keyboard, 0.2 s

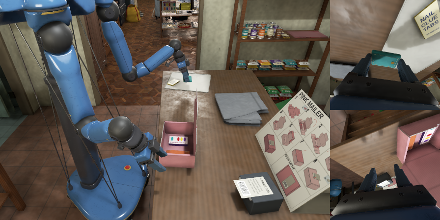R -25 626 587, 54 83 16, 8 -24 97, 50. L 127 669 1356, 34 94 0, 4 -1 100, 74. Base. Camera 1571, -1 56 83, 100 2 0

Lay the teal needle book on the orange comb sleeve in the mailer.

L> a11 r3 s54 x2
